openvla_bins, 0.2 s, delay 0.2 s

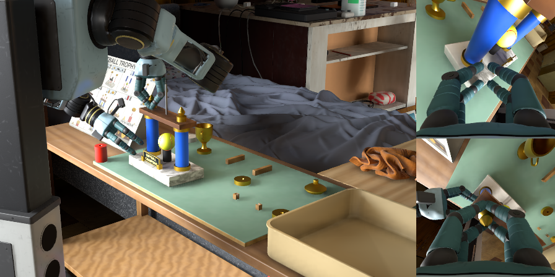R -162 -101 1767, 0 95 31, 98 6 -20, 0, tips 19 -4 130, 19 5 131, -19 6 130, -19 0 127. L -213 21 1789, 80 57 -18, -8 -19 -98, 5, tips 19 11 131, 19 -10 131, -19 -11 131, -19 11 131. Base. Camera 654, 0 -95 -31

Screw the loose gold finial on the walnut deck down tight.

128 128 128 128 128 128 0 128 128 128 128 128 128 128 128 128 128 128 128 128 128 128 128 128 128 12 128 128 128 128 128 128 128 128 128 128 128 128 128 128 128
